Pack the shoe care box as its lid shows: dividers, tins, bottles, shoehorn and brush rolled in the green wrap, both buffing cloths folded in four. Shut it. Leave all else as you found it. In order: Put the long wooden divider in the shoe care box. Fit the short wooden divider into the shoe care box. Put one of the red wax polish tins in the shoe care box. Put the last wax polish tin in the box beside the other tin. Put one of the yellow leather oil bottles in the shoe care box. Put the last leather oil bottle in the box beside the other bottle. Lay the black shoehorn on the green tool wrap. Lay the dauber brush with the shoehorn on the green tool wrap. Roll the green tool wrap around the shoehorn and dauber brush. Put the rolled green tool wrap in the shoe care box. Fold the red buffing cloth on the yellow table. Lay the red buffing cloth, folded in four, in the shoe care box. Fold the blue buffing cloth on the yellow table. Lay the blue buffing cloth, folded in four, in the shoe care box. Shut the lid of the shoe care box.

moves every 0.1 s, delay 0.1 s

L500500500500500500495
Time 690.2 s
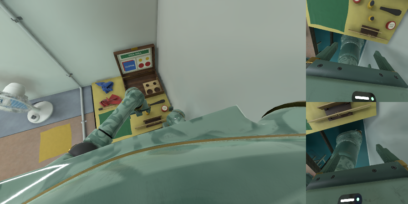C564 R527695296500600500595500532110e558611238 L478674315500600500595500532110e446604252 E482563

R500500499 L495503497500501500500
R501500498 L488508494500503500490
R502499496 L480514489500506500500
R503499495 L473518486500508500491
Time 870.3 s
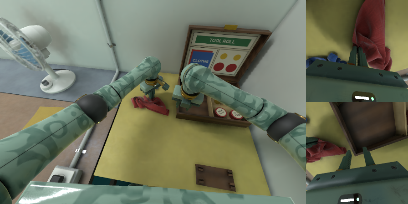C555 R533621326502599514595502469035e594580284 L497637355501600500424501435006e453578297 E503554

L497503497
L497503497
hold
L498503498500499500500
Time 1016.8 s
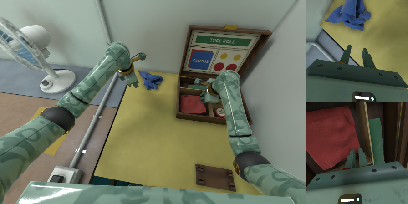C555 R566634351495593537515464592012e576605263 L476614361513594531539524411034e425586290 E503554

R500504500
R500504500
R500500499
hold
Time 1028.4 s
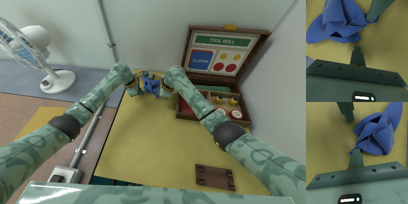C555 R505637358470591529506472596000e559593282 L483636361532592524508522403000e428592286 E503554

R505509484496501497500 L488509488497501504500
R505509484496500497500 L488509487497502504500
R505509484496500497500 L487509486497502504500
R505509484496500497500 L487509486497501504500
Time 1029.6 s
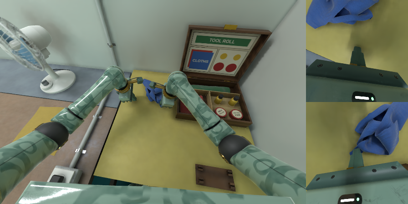C555 R510637342478595521505480598000e564600274 L473636351524595519501519402000e419594281 E503554

R503505489497501498500 L490509489
R503505489497500498500 L490508489497501504500
R502505490497500498500 L490508489
R502504491 L491507490497501503500
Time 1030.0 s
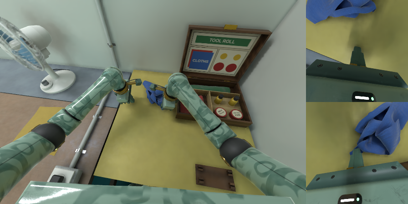C555 R511637338480596518506482598000e565601273 L471636348522596517500518402000e417594280 E503554

R502504491498500498500 L491507491
L493506493
L495506495498500502500
R500503498
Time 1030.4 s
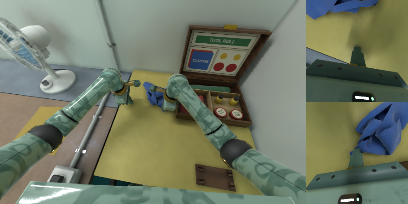C555 R512637336482597517506484598000e565602272 L469636346521596516499517401000e415594279 E503554

hold
hold
R500500498 L497503497
R500497499499500500510 L497500497499500501510
R500493499499500500508 L499495498499500501508
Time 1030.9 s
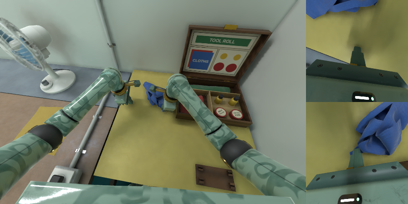C555 R512637336482597517505484599000e565602271 L469636345520597516499516401000e415594279 E503554

R500489499499500500505 L502490498498500500512
R501487497497501500500 L506485499497499500500
R503487495494502499509 L510484498496497499514
R503486494493503499500 L512484498496497499500
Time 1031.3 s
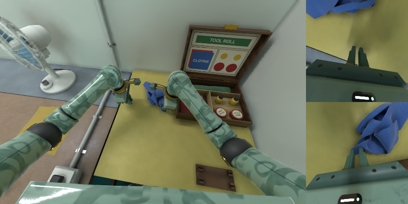C555 R513633335482597514506487599015e565601273 L469632345520597513499514401015e415593281 E503554

R503487494493503499505 L511485498496497499504
R503490495495502500500 L509488498496498499500
R502493497497501500500 L506492498497498499500
R501496499 L503496498
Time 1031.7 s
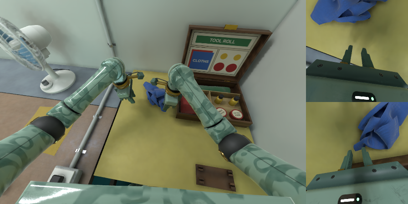C555 R514628333483598506510495599029e564599275 L474626344521597509504508400028e417590285 E503554

L501498499
R500500499499500500500
hold
hold
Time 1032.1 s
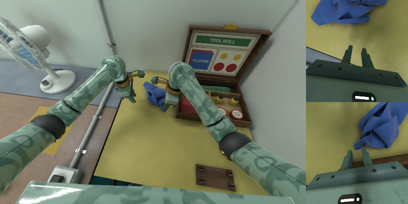C555 R514627333483599505510497599029e564598276 L475625344521597508505507400028e418589285 E503554

hold
hold
R500504501500499499497
R499509502499498498494
R499513503498497497500
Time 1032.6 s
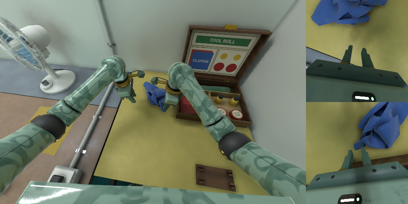C555 R514628333484599504509497600023e564598276 L475625344521597508505507400028e418589285 E503554

R499515503498497497500
R499513503499498498500
R499510502499498499500
R500508501
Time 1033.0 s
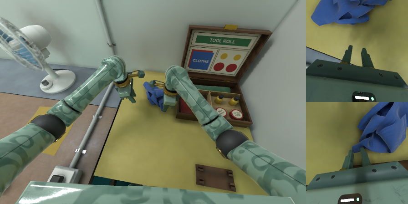C555 R514634334488599501505500600023e562597277 L475625344521597508505507400028e418589285 E503554

R500507501e497503497
R500506500
R500503500
R500501500
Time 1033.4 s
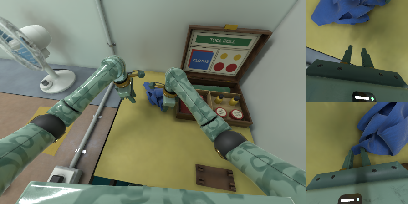C555 R514637335488599500505501600023e561598277 L475625343521597508505507400028e418589285 E503554

hold
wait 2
R500501500
R500502500
R499503499
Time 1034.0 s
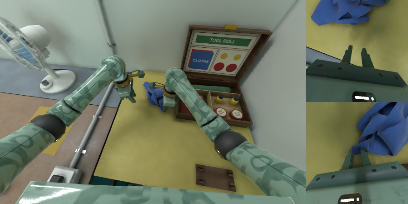C555 R514637335488599500505500600023e561598277 L475625344521597508505507400028e418589285 E503554

R499503499
hold
R500503499500500500493
hold
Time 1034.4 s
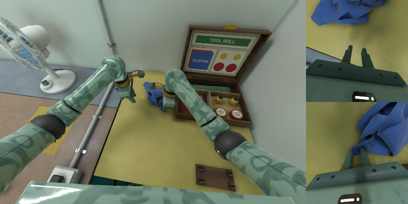C555 R513638335488599501505500600023e561598277 L475625344521597508505507400028e418589285 E503554

hold
R500502499
R500502499500500500496
hold
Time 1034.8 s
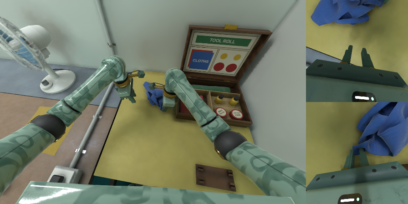C555 R513637335488599501505500600016e561598277 L475625344521597508505507400028e418589285 E503554

R500502499500500500496
hold
R500503499500500500497
hold
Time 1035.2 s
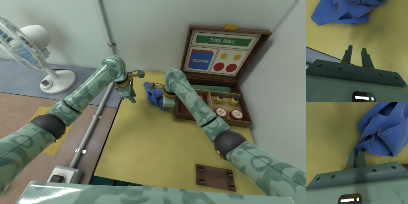C555 R513637335488599501505500600008e561598277 L475625344521597508505507400028e418589285 E503554

hold
hold
R501502499
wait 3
R500503500
hold
hold
R501502499
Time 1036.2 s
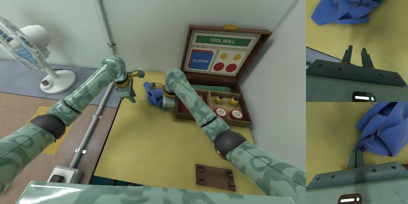C555 R513637335488599501504499600002e561598277 L475625344521597508505507400028e418589285 E503554

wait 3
R500503500
hold
hold
R501502499
hold
